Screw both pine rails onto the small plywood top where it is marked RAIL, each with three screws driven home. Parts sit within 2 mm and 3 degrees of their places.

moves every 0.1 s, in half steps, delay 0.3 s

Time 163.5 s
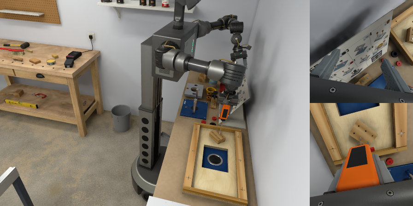C534 R612709532501600503403500524042e589613479 L656675615523587456412500453080e648616706

R599512492e527508535
R605530492e536524547
R600532494e535524549
R582528496
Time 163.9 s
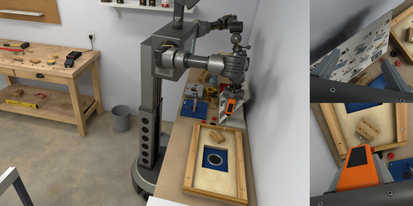C534 R618698531501600503403500524042e590606482 L655675616524587456412500453080e648616706

R559522498499502498500
R532510499
hold
hold
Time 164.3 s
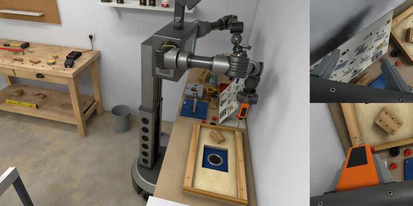C534 R640705530500600503403499523042e597611491 L656676616523587456412500453080e648616706

hold
hold
hold
R498512501
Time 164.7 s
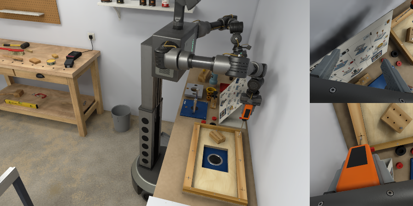C534 R644707530501600503403500524042e599613494 L656675616523587456412500453080e648616706

R498526501
R498536501
R500534500
R498530501
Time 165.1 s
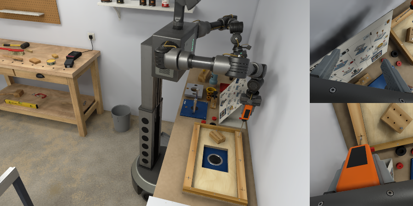C534 R644708530501600503403500524042e599613494 L656675616523587456412500453080e648616706

R498520501
R498510501
hold
hold
